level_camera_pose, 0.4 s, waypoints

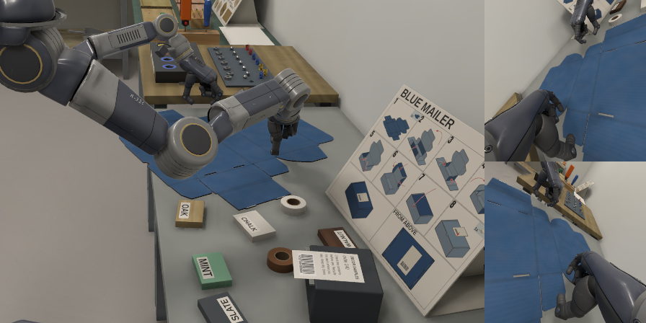R 115 593 1246, 0 100 7, 5 -7 100, 25, tips 15 19 113, 16 74 112, 6 44 71, -10 40 63, -21 39 57. L -75 591 1503, 4 100 -2, -97 4 22, 30, tips 15 -15 113, 15 -77 112, 6 -43 73, -10 -40 65, -21 -39 59. Base. Camera 649, 3 45 89, 100 -7 0
R529648561500600507505493600025t500500500i500500500m500500500r500500500l500500500 L481648626504600498403504522030t500500500i500500500m500500500r500500500l500500500 B500500500

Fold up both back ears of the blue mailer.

R536652561500599510496490599036t500492500i500508501m500500502r500500502l500500502 L486652633509600495409510540036t500504499i499496500m500500501r500500501l500500501
